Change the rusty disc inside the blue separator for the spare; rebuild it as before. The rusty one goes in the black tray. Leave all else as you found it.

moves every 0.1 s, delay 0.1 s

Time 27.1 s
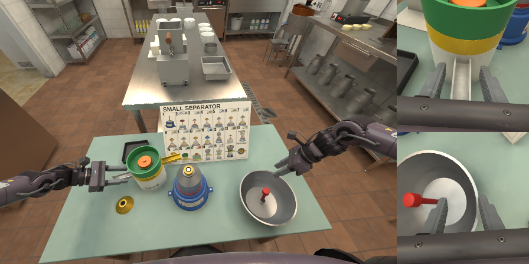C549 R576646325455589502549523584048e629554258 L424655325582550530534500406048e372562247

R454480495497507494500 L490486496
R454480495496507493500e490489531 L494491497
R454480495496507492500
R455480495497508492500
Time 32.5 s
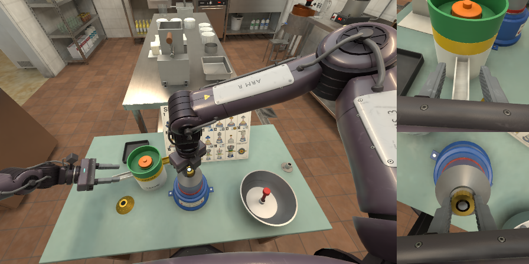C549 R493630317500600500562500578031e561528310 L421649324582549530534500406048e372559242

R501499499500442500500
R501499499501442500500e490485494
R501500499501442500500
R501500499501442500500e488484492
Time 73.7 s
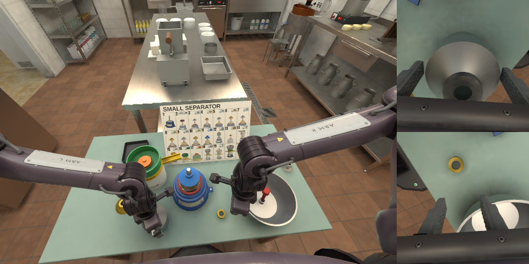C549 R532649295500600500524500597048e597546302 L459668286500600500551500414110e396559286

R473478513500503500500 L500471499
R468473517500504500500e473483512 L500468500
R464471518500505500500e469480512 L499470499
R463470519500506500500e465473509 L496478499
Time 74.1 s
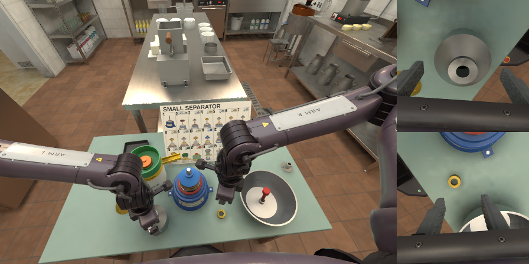C549 R519638302500600500530500595051e585540307 L459655286500600500551500414110e394552284

R462471519500506500500e464473506 L493487499
R462471520501506500500e465479504 L489495497
R463473519501505500500e466478501 L488500498
R465478518500505501500e469482500 L493502498
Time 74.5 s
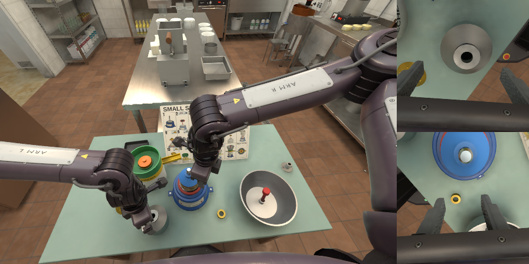C549 R502625311501600500538500592051e570528309 L455652285500600500551500414110e390550280

R471485515500504501500e472490500
R481495510500503500500
R491503506
R498504502
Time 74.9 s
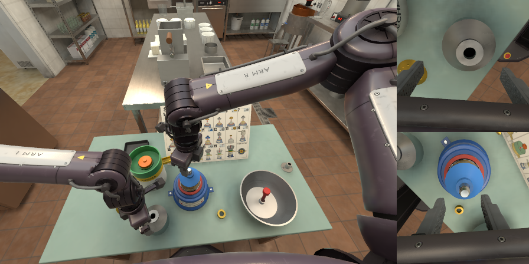C549 R493622316501600500542500591051e562526309 L455652285500600500551500414110e390550279

L501499499
hold
hold
hold
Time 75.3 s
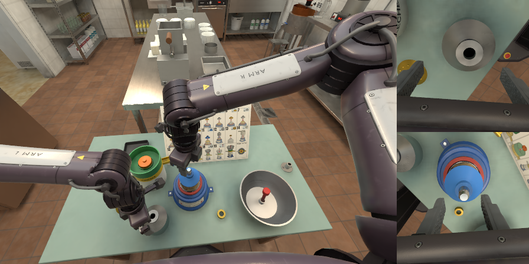C549 R492623316500600500542500591051e561526309 L455652285500600500551500414110e390550279

hold
hold
R503500499
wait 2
R501499499
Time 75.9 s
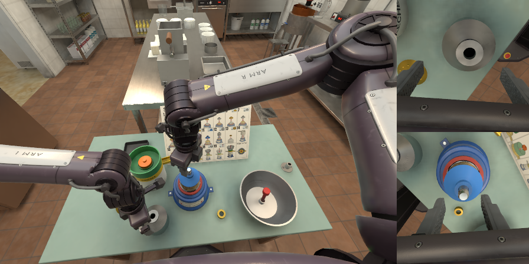C549 R493623316500600500542500591051e561526309 L455652285500600500551500414110e390550279

hold
R501501499
R501506499
R501513499
R501520499
R501522499
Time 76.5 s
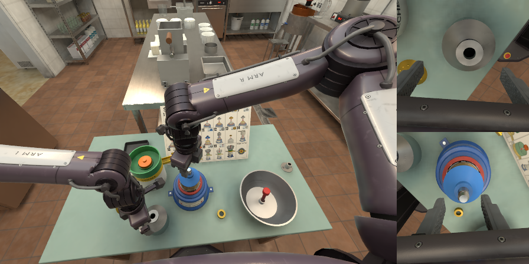C549 R493627316500600500542500591051e560530311 L455652285500600500551500414110e390550279

R501521499
R501515499
R501509499
R501505499
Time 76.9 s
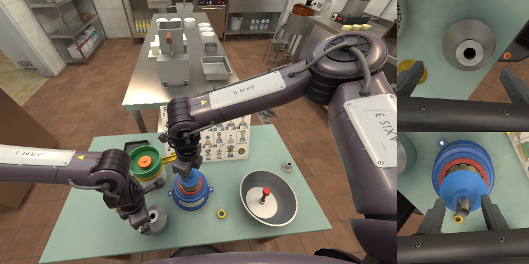C549 R493635316500600500542500591051e559534312 L455652285500600500551500414110e390550279

hold
hold
R501499499500501501460
R501499499500501501460
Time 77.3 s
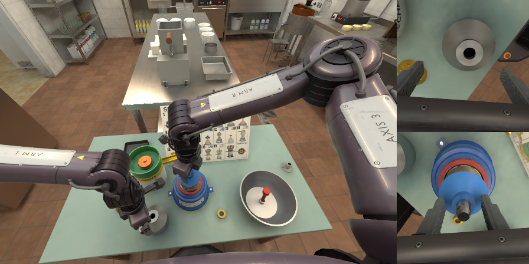C549 R493637316500600500542500591051e559534312 L455652285500600500551500414110e390550279

R501500499500500500460
hold
R501499499501500500460
hold
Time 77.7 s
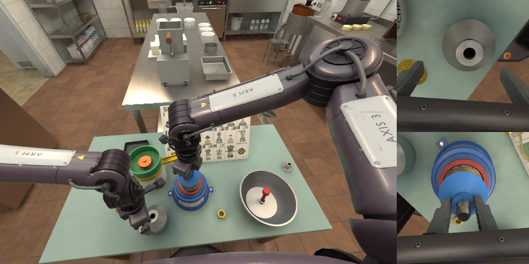C549 R493637316500600500543500590030e559535312 L455652285500600500551500414110e390550279

R501499499500500500500
hold
hold
hold
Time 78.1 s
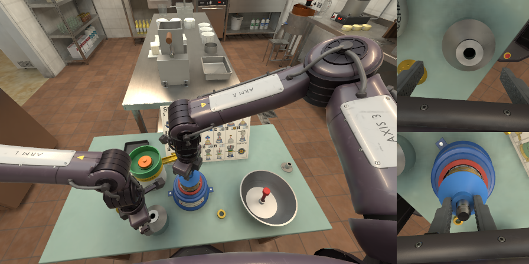C549 R493636316500600500543500590030e559535312 L455652285500600500551500414110e390550279

hold
R501494499
R501486499
R501476499e503486496
R501468498e504481494
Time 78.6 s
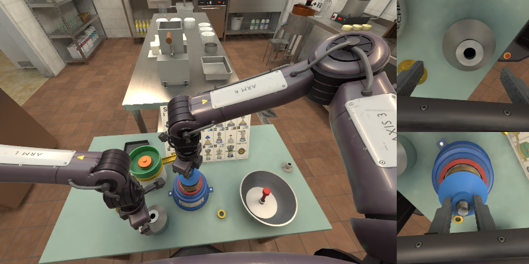C549 R493631316500600500543500590030e560531311 L455652285500600500551500414110e390550279

R501464499e505480493
R503465499
R509471503
R517479506e514483491
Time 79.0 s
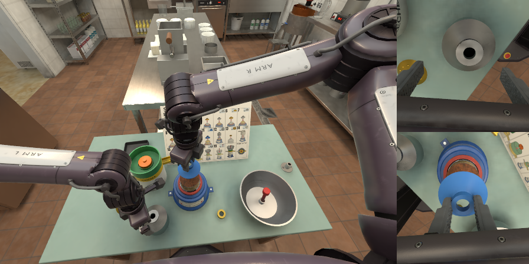C549 R494616317500600500543500590030e564523308 L455652285500600500551500414110e390550280

R529492511500501500500e521485490
R537505515500502500500e527496493
R540518516500502500500e528507497
R539526516500503500500e529517500
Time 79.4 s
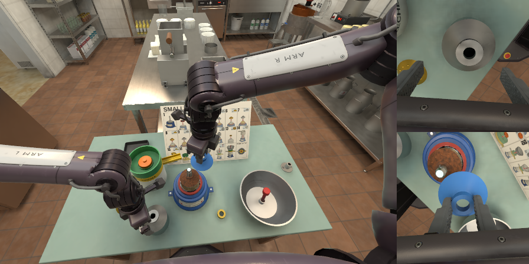C549 R508618323500600500545500589030e575521305 L455652285500600500551500414110e390550280

R537532514500503500500e525523502
R534535513500503500500
R530537512501503500500
R528539511501503500500
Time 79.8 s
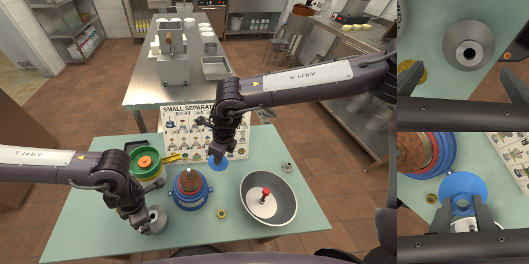C549 R523633329500600500549500587030e585530305 L455652285500600500551500414110e389550279

R526541510501503500500
R524542509500503500500
R520540507500502500500
R515535505501502500500e502526503
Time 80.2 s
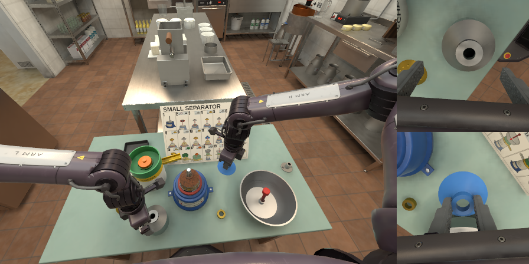C549 R533652334500600499552501585030e589541306 L455652285500600500551500414110e389550279

R509525503e504523501
R504515501501501500500e501516501
R501506499e500509501
Re499503501
